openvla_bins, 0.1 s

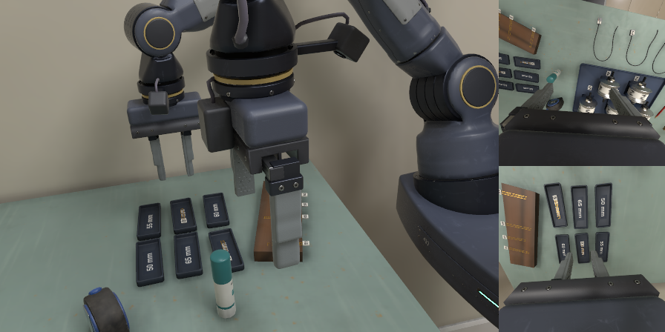R -122 6 705, 7 88 46, -97 16 -17, 34. L 12 44 396, 7 88 46, 29 42 -86, 110. Camera 435, -7 -88 -46

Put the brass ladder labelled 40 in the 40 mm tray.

128 128 128 128 128 128 93 128 128 128 128 128 128 255
